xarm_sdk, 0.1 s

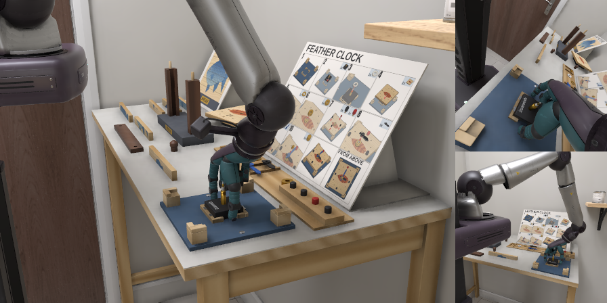R 392 -198 26, -10 -2 -99, -19 98 0, 49, tips 15 4 124, 15 91 125, 6 44 68, -10 41 60, -22 40 55. Base. Camera 240 -1010 410, 19 93 -32, 98 -20 -2
arm.set_servo_cartesian([392.2, -197.9, 26.4, 180.0, -5.9, -168.8])
arm.set_gripper_position(430)
arm.move_thumb(15.2, 3.5, 124.0)
arm.move_index(15.4, 90.5, 125.3)
arm.move_middle(6.2, 43.8, 68.3)
arm.move_ring(-10.3, 41.3, 60.3)
arm.move_little(-21.9, 40.0, 54.7)
base.move(0.0, 0.0, 0.0)

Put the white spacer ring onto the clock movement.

arm.set_servo_cartesian([392.2, -198.0, 30.8, 180.0, -5.9, -168.8])
arm.set_gripper_position(404)
arm.move_thumb(15.3, 5.3, 124.6)
arm.move_index(15.3, 87.6, 125.4)
arm.move_middle(6.2, 43.7, 72.6)
arm.move_ring(-10.3, 42.3, 63.3)
arm.move_little(-21.9, 40.0, 57.8)
base.move(0.1, 0.0, 0.0)
